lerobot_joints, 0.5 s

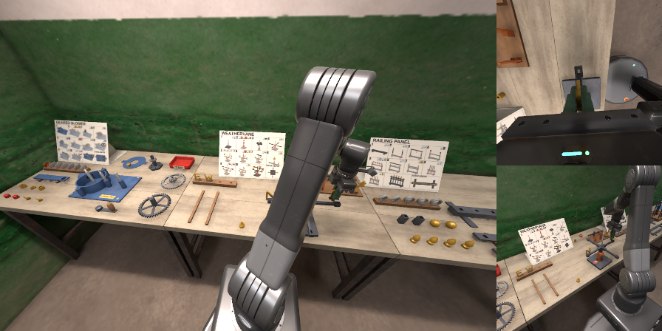R joints 30 33 87 0 59 -124, 445 -300 201, 1 0 -100, -100 -6 -1, 7. Torso joints 421. Base. Head 7 38. Camera -83 9 736, 79 10 -61, 12 -99 0
{"j1.pos": 30.3, "j2.pos": 33.1, "j3.pos": 86.9, "j4.pos": 0.3, "j5.pos": 59.3, "j6.pos": -123.7, "grip.pos": 6, "t1.pos": 421.4, "forward.pos": 0.0, "left.pos": 0.0, "turn_left.pos": 0.0, "pan.pos": 7.1, "tilt.pos": 37.5}

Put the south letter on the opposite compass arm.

{"j1.pos": 32.9, "j2.pos": 35.5, "j3.pos": 83.2, "j4.pos": 1.0, "j5.pos": 61.9, "j6.pos": -126.5, "grip.pos": 0, "t1.pos": 421.4, "forward.pos": 0.0, "left.pos": 0.0, "turn_left.pos": 0.0, "pan.pos": 7.0, "tilt.pos": 37.6}
